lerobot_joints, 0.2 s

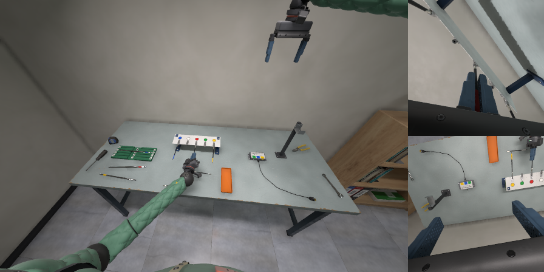R joints 124 47 -107 92 -67 97 -136, 801 -298 740, 0 0 -100, 0 100 0, 110. L joints 10 24 -40 98 -60 -33 124, 790 103 118, 99 -12 -7, 5 78 -62, 5. Torso joints 915. Camera 148 0 881, 74 3 -67, 4 -100 0
{"right_j1.pos": 123.7, "right_j2.pos": 46.5, "right_j3.pos": -106.9, "right_j4.pos": 92.1, "right_j5.pos": -67.3, "right_j6.pos": 97.3, "right_j7.pos": -136.3, "right_grip.pos": 100, "left_j1.pos": 9.8, "left_j2.pos": 23.7, "left_j3.pos": -40.3, "left_j4.pos": 97.8, "left_j5.pos": -59.6, "left_j6.pos": -33.4, "left_j7.pos": 123.6, "left_grip.pos": 5, "t1.pos": 915.4}

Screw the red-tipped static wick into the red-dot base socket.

{"right_j1.pos": 123.8, "right_j2.pos": 46.6, "right_j3.pos": -106.9, "right_j4.pos": 92.2, "right_j5.pos": -67.3, "right_j6.pos": 97.3, "right_j7.pos": -136.3, "right_grip.pos": 100, "left_j1.pos": 14.3, "left_j2.pos": 27.4, "left_j3.pos": -47.8, "left_j4.pos": 98.2, "left_j5.pos": -56.9, "left_j6.pos": -41.3, "left_j7.pos": 99.5, "left_grip.pos": 0, "t1.pos": 914.8}
